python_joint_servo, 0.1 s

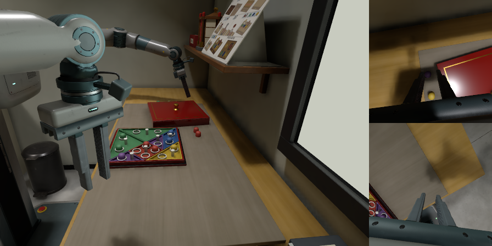R joints 100 76 -95 120 -86 92 -96, 470 -439 970, 0 0 -100, -64 -76 0, 31. L joints 93 50 -106 70 -90 59 -160, 783 465 885, 34 -2 -94, -2 -100 1, 36. Torso joints 679. Base. Camera 598 -800 1247, 12 91 -40, 99 -12 4
right.servo_j([1.741, 1.333, -1.667, 2.098, -1.502, 1.612, -1.677])
right.gripper.move(0.031)
left.servo_j([1.616, 0.870, -1.846, 1.221, -1.572, 1.024, -2.785])
left.gripper.move(0.036)
torso.move(0.679)
base.move(0.000, 0.000, 0.000)

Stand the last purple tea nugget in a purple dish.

right.servo_j([1.740, 1.334, -1.668, 2.099, -1.504, 1.610, -1.677])
left.servo_j([1.593, 0.864, -1.843, 1.177, -1.576, 1.005, -2.799])
torso.move(0.680)
